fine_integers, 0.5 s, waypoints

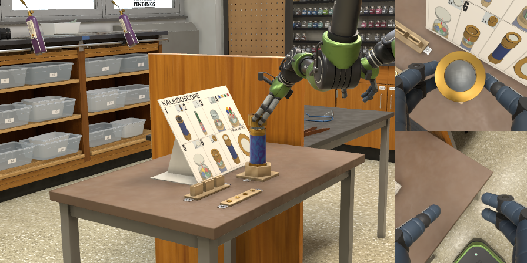R 406 -429 243, 46 -30 -84, -69 -71 -12, 53, tips 0 -36 145, 12 34 146, -12 34 146. L 577 -100 198, 48 32 -82, 55 -84 0, 52, tips 0 34 145, 12 -35 147, -12 -35 147. Base. Camera -581 1553 540, 64 -74 -19, -76 -65 -2
40609,-42899,24335,26897,-11441,8527,5307,0,-3578,14488,1152,3442,14615,-1151,3435,14621,57735,-10047,19762,-27221,-8130,-8549,5160,0,3375,14486,1151,-3513,14662,-1152,-3477,14658,0,0,0

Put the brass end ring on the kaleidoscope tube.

40603,-42888,24347,26891,-11436,8529,5331,0,-3602,14490,1152,3429,14620,-1152,3468,14626,57799,-10033,18327,-27222,-8133,-8552,3692,0,1718,14108,1151,-2084,14373,-1151,-1991,14373,11,26,4
